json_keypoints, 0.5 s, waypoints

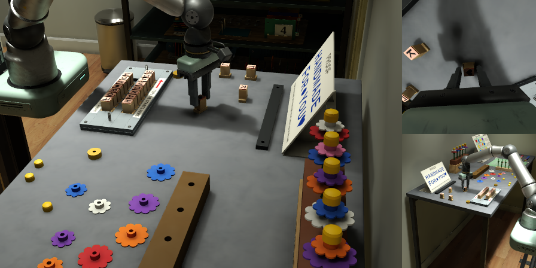R 623 -175 38, 0 1 -100, -43 -90 -1, 36. Base. Camera 927 -1307 668, -22 82 -53, 97 24 -3
{"arm": {"points": [622.2, -176.0, 157.7, 634.7, -150.0, 37.9, 610.3, -200.6, 37.6]}, "base": [0.0, 0.0, 0.000]}

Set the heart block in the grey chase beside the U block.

{"arm": {"points": [621.9, -175.4, 162.3, 626.8, -165.8, 42.4, 618.0, -183.9, 42.3]}, "base": [0.0, -0.3, 0.000]}
